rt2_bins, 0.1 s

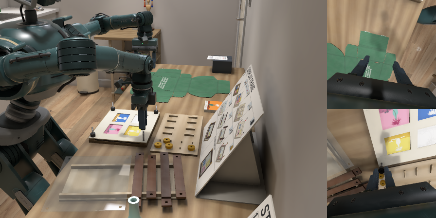R 418 -61 85, 0 0 -100, 0 100 0, 17. L 327 397 156, 0 0 -100, -100 0 0, 67. Base. Camera 660 -1060 588, -16 90 -40, 99 17 0

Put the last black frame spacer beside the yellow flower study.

0 128 128 127 128 128 128 237 128 128 128 128 128 128 100 128 128 128
